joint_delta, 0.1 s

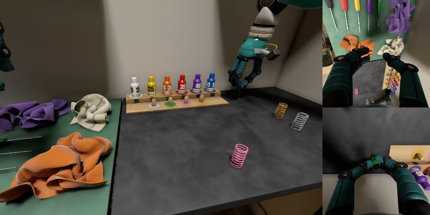R joints 75 72 -56 75 83 -77 -69, 587 -413 70, 12 0 -99, 1 100 0, 10, tips 0 -17 146, 12 5 147, -12 16 147. L joints 115 73 -89 132 -101 73 84, 445 160 183, 34 -2 -94, 94 -6 34, 30, tips 0 24 145, 12 -24 146, -12 -23 146. Torso joints 431. Base. Head -14 29. Camera 191 -22 234, 85 -22 -48, -25 -97 0

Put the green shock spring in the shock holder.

R513494501531492482540490t500505497i500495497m500495497 L500500500500500500500499t500500500i500500500m500500500 B500500500
